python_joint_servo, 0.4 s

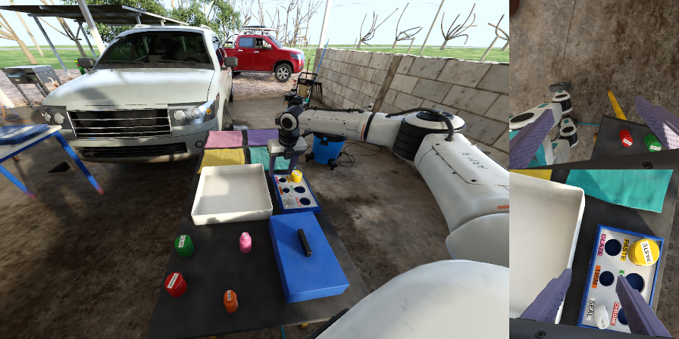R joints 94 53 -102 75 85 -73 43, 589 -409 134, 20 -8 -98, -33 -94 1, 70. L joints 112 72 -76 121 115 -115 -35, 320 320 338, 0 0 -100, 100 0 0, 128. Torso joints 393. Base. Head -29 37. Camera 146 -42 576, 70 -38 -61, -48 -88 0
right.servo_j([1.634, 0.925, -1.773, 1.306, 1.490, -1.274, 0.744])
right.gripper.move(0.070)
left.servo_j([1.947, 1.264, -1.333, 2.117, 2.011, -2.007, -0.608])
left.gripper.move(0.128)
torso.move(0.393)
base.move(0.000, 0.000, 0.000)
head.move(-0.500, 0.650)

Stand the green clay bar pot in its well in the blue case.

right.servo_j([1.669, 0.830, -1.808, 1.419, 1.518, -1.315, 0.888])
left.servo_j([1.952, 1.261, -1.330, 2.112, 2.016, -2.012, -0.606])
torso.move(0.390)
head.move(-0.499, 0.652)
